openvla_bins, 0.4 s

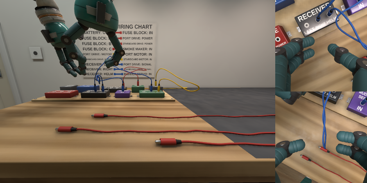R -119 -79 265, -28 82 51, 87 -1 49, 48, tips 0 -34 131, 12 31 132, -12 31 132. L -219 -75 344, 21 86 46, 88 5 -47, 22, tips 0 20 145, 12 -19 147, -12 -19 146. Base. Head 0 13. Camera 126, 0 -98 -22

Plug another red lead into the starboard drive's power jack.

128 120 122 128 128 128 101 128 128 128 128 128 128 128 128 128 128 128 128 128 128 128 44 128 128 128 128 128 128 128 128 128 128 128 128 128 128
